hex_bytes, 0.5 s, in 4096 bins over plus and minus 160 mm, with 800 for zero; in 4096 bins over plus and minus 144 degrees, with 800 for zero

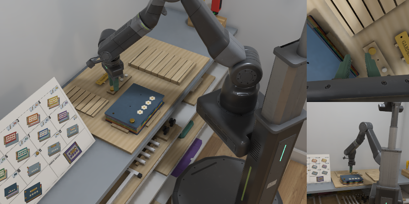R -171 1079 1220, 0 100 -1, -50 1 87, 30. Base. Camera 1961, 0 69 72, 100 1 0

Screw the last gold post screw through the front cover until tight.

7B79B88FB8007FE699BB3800800800
